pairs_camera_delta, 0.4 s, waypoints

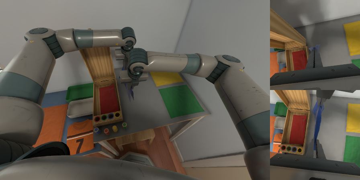R -27 -17 618, -15 36 92, 97 -13 20, 9. L -71 -162 730, -14 35 93, 97 -13 20, 2. Base. Head 10 52. Camera 676, 0 -61 -79

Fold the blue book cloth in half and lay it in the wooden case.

R: position x=-56 y=+17 z=-13 rotation rx=-0.2 ry=-0.8 rz=+0.6 grip=-5 | L: position x=-55 y=+18 z=-12 rotation rx=-0.3 ry=-0.8 rz=+0.6 grip=-2 | base forward=+0 left=+0 turn_left=+0.0 | head pan=-0.1 tilt=+0.0
